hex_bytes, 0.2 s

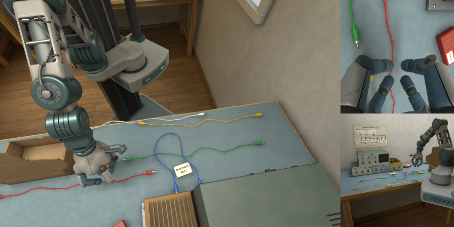R -236 581 107, 3 96 -28, -62 -20 -76, 25, tips 0 -22 158, 22 0 157, 0 22 157, -22 0 157. Base. Camera 664, -1 85 53, 100 1 0

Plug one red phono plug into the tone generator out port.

8777D27DE81C89A688D6E800800800800800800800800800800800800800800800
